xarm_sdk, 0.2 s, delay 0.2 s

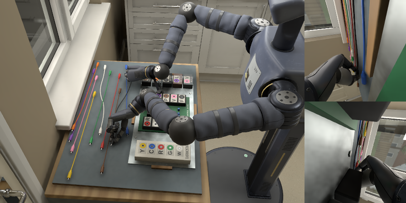R 634 -227 23, 34 -76 -55, 92 40 2, 0, tips 14 40 124, 15 61 127, 6 44 68, -10 40 60, -21 40 55. L 650 183 26, 13 82 -55, -99 14 -2, 0, tips 13 -39 125, 19 -58 127, 6 -44 69, -10 -40 61, -21 -40 55. Base. Camera 445 889 977, 5 -70 -71, -100 -8 1
right.set_servo_cartesian([633.9, -226.6, 22.8, 178.3, 56.8, 112.0])
right.set_gripper_position(0)
right.move_thumb(14.5, 39.5, 123.9)
right.move_index(15.2, 60.8, 127.3)
right.move_middle(6.2, 44.2, 68.3)
right.move_ring(-9.6, 39.9, 60.4)
right.move_little(-20.8, 39.6, 54.9)
left.set_servo_cartesian([649.9, 183.4, 26.2, -177.4, 56.4, -96.0])
left.set_gripper_position(0)
left.move_thumb(13.4, -38.6, 124.6)
left.move_index(19.0, -58.1, 127.4)
left.move_middle(6.5, -43.9, 69.2)
left.move_ring(-10.0, -40.2, 61.4)
left.move_little(-20.9, -40.0, 55.3)
base.move(0.0, 0.0, 0.0)

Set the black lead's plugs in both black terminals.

right.set_servo_cartesian([632.7, -228.1, 31.9, 180.4, 56.1, 113.6])
right.move_thumb(15.6, 48.8, 121.1)
right.move_index(17.7, 43.7, 122.1)
right.move_middle(6.2, 44.3, 64.4)
right.move_ring(-9.5, 40.8, 56.8)
right.move_little(-21.0, 40.5, 52.2)
left.set_servo_cartesian([647.9, 181.6, 32.2, -180.4, 55.7, -98.7])
left.move_thumb(16.4, -54.9, 119.4)
left.move_index(19.4, -34.8, 119.2)
left.move_middle(6.5, -43.9, 65.3)
left.move_ring(-10.0, -41.1, 57.6)
left.move_little(-20.9, -39.8, 52.5)
base.move(-0.1, 0.0, 0.0)
